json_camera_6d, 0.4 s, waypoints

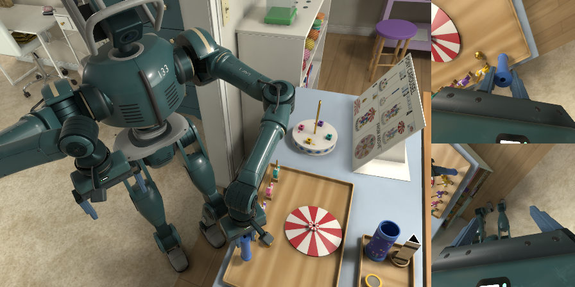R -225 131 700, 11 69 72, -84 45 -30, 110. L 81 267 841, 11 69 71, -91 36 -21, 33. Base. Camera 940, -11 -69 -72
{"right": {"position": [-0.225, 0.131, 0.700], "rotation": [0.532, 0.568, -0.628, -0.840, 0.451, -0.303], "gripper": 0.110}, "left": {"position": [0.081, 0.267, 0.841], "rotation": [0.408, 0.624, -0.666, -0.906, 0.364, -0.215], "gripper": 0.033}, "base": [0.000, 0.000, 0.000]}

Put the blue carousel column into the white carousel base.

{"right": {"position": [-0.225, 0.131, 0.700], "rotation": [0.532, 0.568, -0.628, -0.840, 0.451, -0.303], "gripper": 0.110}, "left": {"position": [0.085, 0.190, 0.790], "rotation": [0.451, 0.608, -0.653, -0.886, 0.396, -0.242], "gripper": 0.000}, "base": [0.000, 0.000, 0.000]}
